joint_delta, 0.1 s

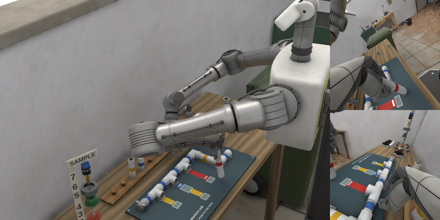R joints 56 37 -75 87 107 -52 -32, 535 -43 74, -41 5 -91, 14 99 0, 16, tips 15 28 134, 17 74 135, 7 47 80, -11 43 72. L joints 69 44 -110 135 28 -34 36, 335 -8 150, -5 0 -100, 6 100 0, 11, tips 15 -32 134, 17 -69 135, 7 -49 68, -11 -47 60. Torso joints 922. Base. Camera -135 1336 1245, 40 -75 -52, -89 -45 -4

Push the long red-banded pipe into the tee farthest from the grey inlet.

R494462499463486508495501t500500500i500500500m500500500r500500500 L522500454493555562454489t500487496i502513496m500501500r500500500 B500500500
